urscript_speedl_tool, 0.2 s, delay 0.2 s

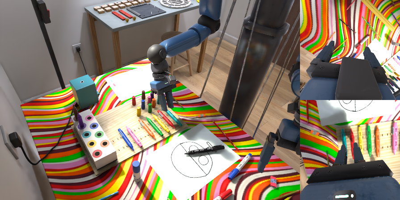R 75 637 658, 21 90 -38, -80 -6 -59, 23. L 314 462 256, -15 94 -31, -91 0 42, 94. Base. Camera 711, 0 67 74, 100 0 0

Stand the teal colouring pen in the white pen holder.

speedl(in_tool([-0.010, -0.016, 0.017, 0.03, 0.13, 0.10]), a=5) # right
rq_move(191) # right
speedl(in_tool([0.000, 0.000, 0.000, 0.00, 0.00, 0.00]), a=5) # left
rq_move(0) # left
set_base([0.000, 0.000, 0.00])
